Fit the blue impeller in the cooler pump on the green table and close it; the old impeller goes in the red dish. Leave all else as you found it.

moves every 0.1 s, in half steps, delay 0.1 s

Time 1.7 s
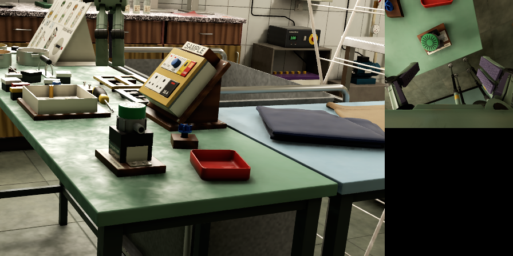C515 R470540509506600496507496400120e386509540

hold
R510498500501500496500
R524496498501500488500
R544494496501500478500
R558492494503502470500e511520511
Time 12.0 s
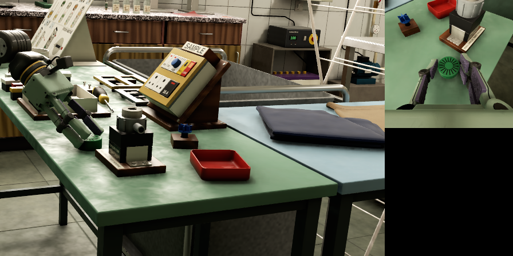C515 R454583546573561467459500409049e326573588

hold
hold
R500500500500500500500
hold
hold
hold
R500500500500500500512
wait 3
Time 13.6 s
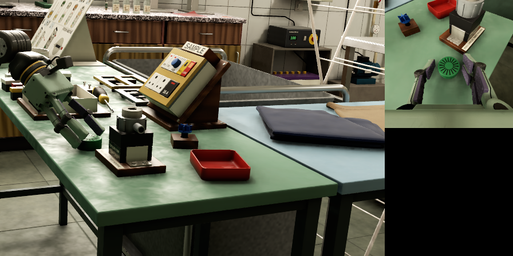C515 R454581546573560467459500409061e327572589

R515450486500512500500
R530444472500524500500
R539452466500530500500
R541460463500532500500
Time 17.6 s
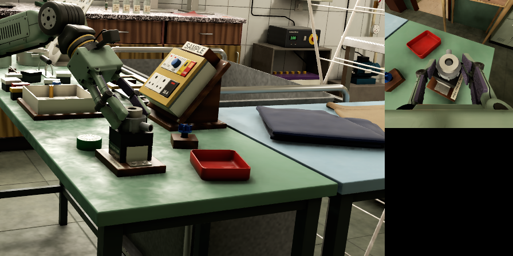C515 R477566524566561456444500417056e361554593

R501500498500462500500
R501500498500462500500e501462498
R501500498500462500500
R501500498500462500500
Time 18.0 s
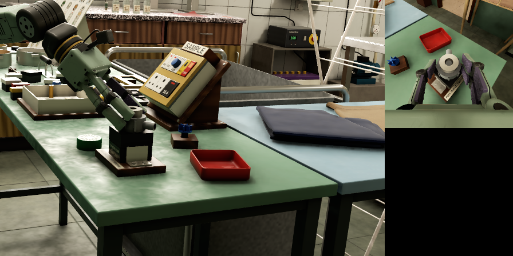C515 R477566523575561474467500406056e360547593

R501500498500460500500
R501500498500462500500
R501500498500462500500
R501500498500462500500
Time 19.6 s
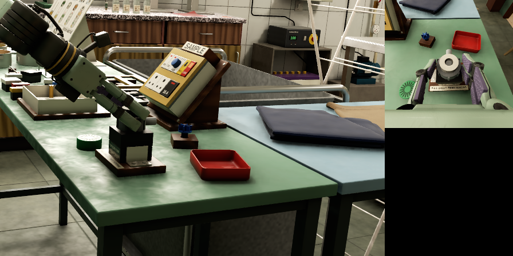C515 R477565522572561534542500409056e389528581

R501500498500490500500
R501498498500486500500
R501496498500486500500
R500492500500488500500
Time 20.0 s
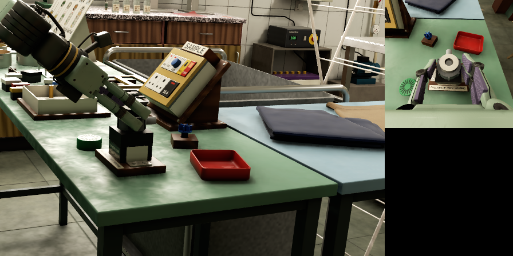C515 R477565522569561540550500414056e393526578

R500488500500492500500
R501478498500496500500
R503470495
R513468478500506500500
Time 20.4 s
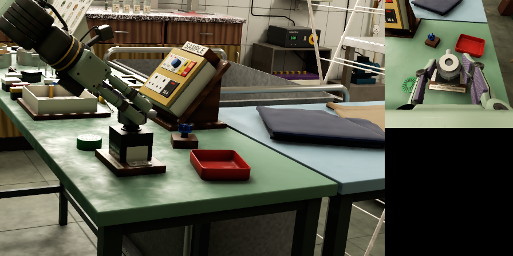C515 R477560522567561543554500416056e395524576

R527472455500514500500
R539490435500522500500
R547510420500526500500
R549530417500526500500
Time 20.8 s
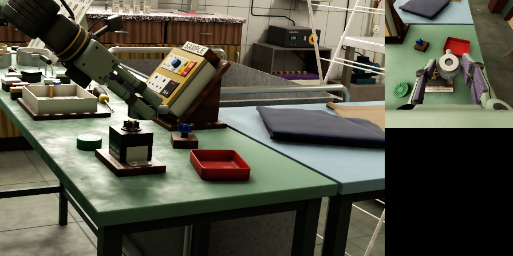C515 R485558508572561533541501409056e402523570

R546546422498524499500
R539564435498522499500
R528574454498516499500
R515576472498510499500
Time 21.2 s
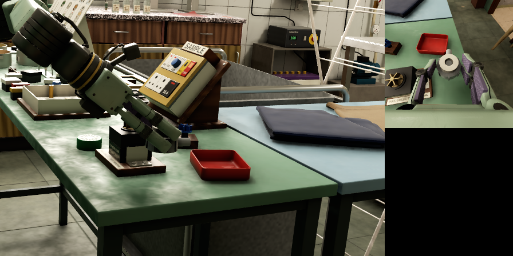C515 R494570495576561522527500404056e411530564

R506568485500506500500e513526495
R502550494
R500534497
R500522500
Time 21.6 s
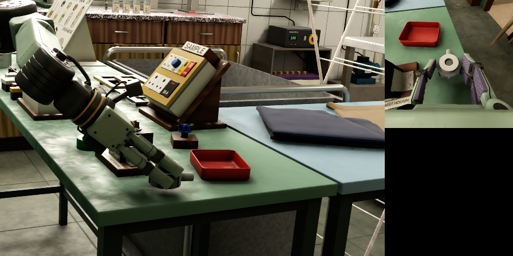C515 R495582492577561520525500403056e414535564

R500512500
hold
R500504500
hold
hold
R500500500
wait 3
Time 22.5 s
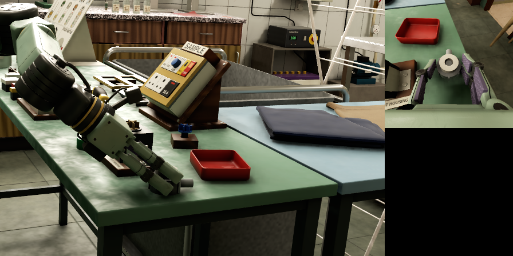C515 R495583492577561520525500403056e414535564

R500500500500500500520
hold
hold
hold
hold
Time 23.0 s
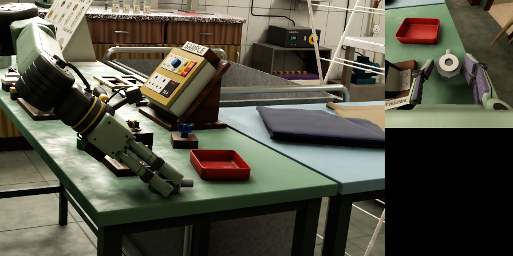C515 R495583492577561520525500403074e414535564

hold
hold
hold
R500480500500500500469
R499456502499500502500
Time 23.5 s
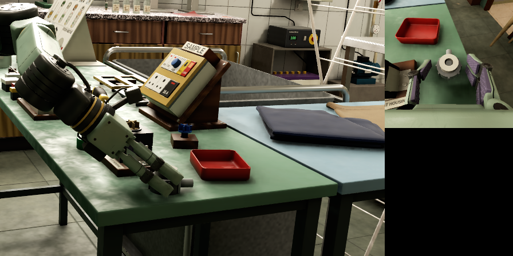C515 R495582492577561520525500403076e414535564

R495430511499500509500
R489418522496502517500
R484434533494502525500
R479454539494502533500
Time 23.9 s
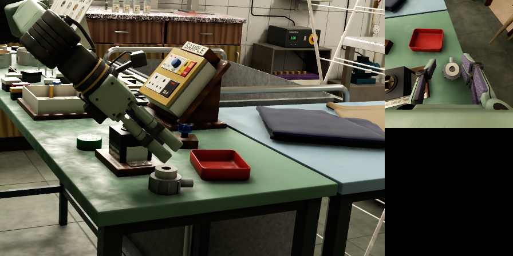C515 R493566497569570517524500403048e409528566

R477472543493502537500
R477482543491502537500
R477488543491502537500
R477490543493502537500
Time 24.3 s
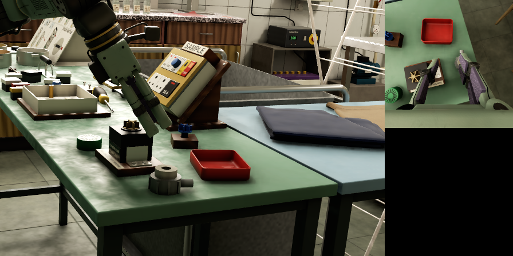C515 R488562506548587511522501402046e404526569

R476490544493504537500
R477490543492504536500
R477494543492502536500
R478498541494502535500
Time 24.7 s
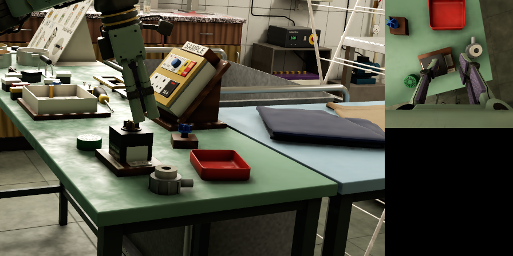C515 R482560515522597504519500402046e404526570

R481506538494502533500
R482516532495500528500e502498497
R488530523498500520500e496490499
R494536513499500512500e496498502
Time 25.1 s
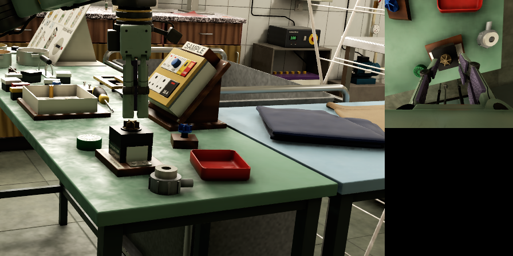C515 R479562522503600500518500402046e405526569

R498530503
R499520502
hold
hold
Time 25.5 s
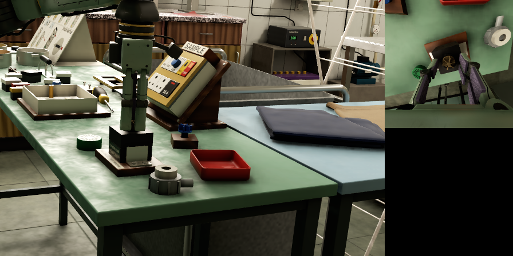C515 R478568523500600500518500402046e404527570

hold
R500500500500500500475
hold
hold
hold
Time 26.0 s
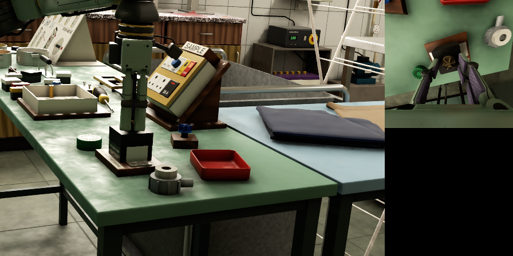C515 R478568523500600500518500402038e404527570

hold
hold
hold
R500500500500500500492
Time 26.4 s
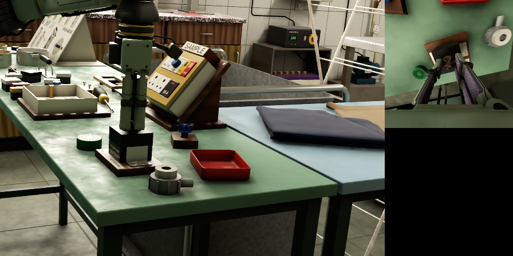C515 R478568523500600500518500402027e404527570

hold
hold
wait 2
R500488500
R503472500
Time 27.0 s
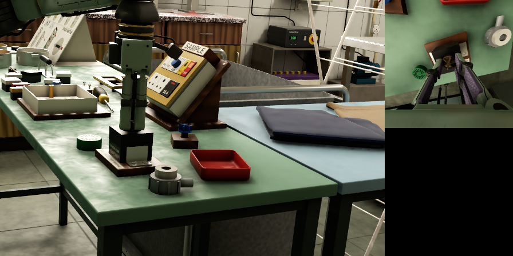C515 R478568523500600500518500402027e404527570

R506446499501500496500
R513426499501500491500
R536436498503502478500
R558460497506504465500
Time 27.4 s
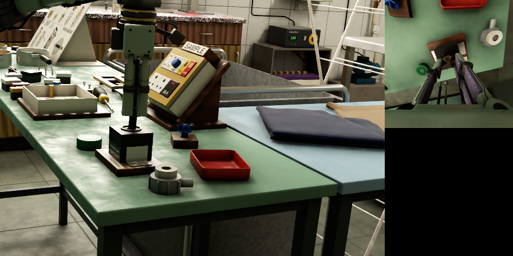C515 R482557523506600501517500402027e404522568

R567496499507504463500
R569510500505502462500
R567516499504504463500
R567520499505504462500
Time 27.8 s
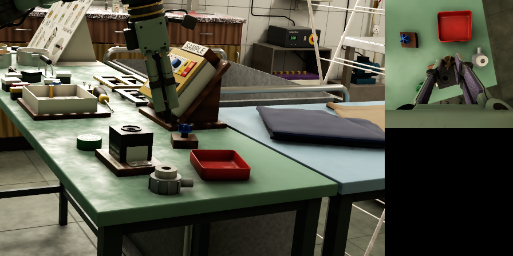C515 R494557523529596504515500401027e404522568

R567524499505504462500
R566528498505504462500
R561530497504502466500
R553534498504502471500
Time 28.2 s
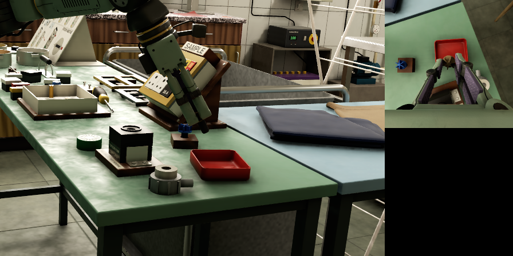C515 R510563522556583507513500401027e404529571

R540536499503502475500
R527538500503502482500
R514528500501502491500
R506518499
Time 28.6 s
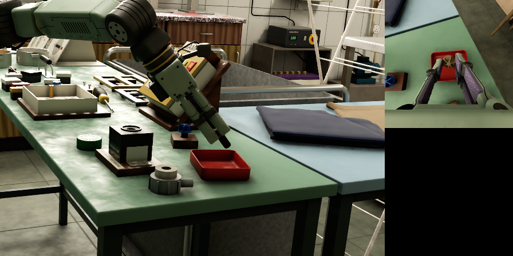C515 R517570522566574508511500401027e405534572

hold
hold
hold
R503518500
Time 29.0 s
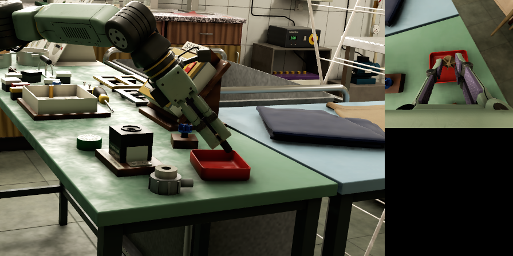C515 R517571522566574508511500401027e405535572

R506532499
R506536499
R501526498
R500518497
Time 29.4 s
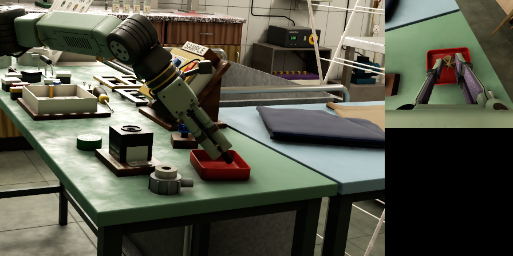C515 R518578522566574508511500401027e406538572

R500512500
hold
hold
hold
R500500500500500500517
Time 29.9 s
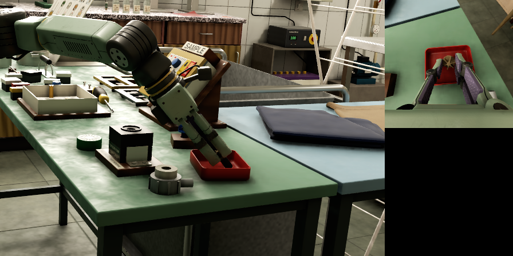C515 R518580522566574508511500401027e406539572

hold
hold
hold
hold
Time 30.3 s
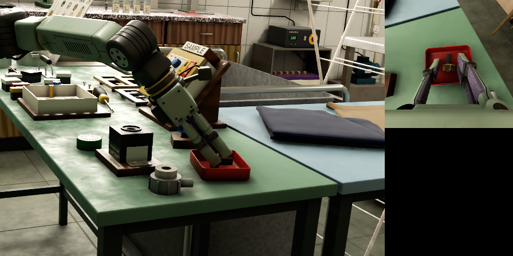C515 R518580522566574508511500401044e406539572

hold
hold
hold
R500476500
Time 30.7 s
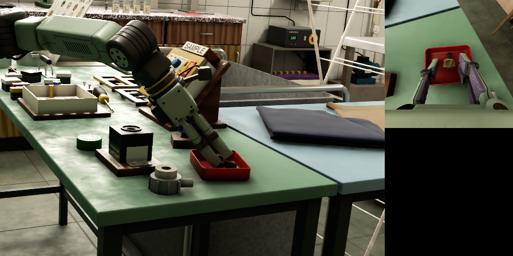C515 R518580522566574508511500401044e406539572

R498454503499500502500
R490452525498498513500
R484464550497496525500
R479478564496498534500
